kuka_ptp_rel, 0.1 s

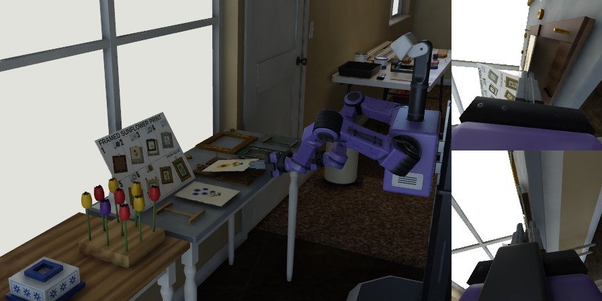R joints 98 29 55 121 -37 114 -6, 554 -101 21, 98 -10 -15, -15 2 -99, 14. L joints 122 25 34 110 -15 68 28, 655 129 56, 97 -10 -20, -20 2 -98, 1. Torso joints 570. Base. Camera -39 2163 881, 35 -87 -34, -93 -37 0

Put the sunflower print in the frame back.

L: GRIP(0.0)
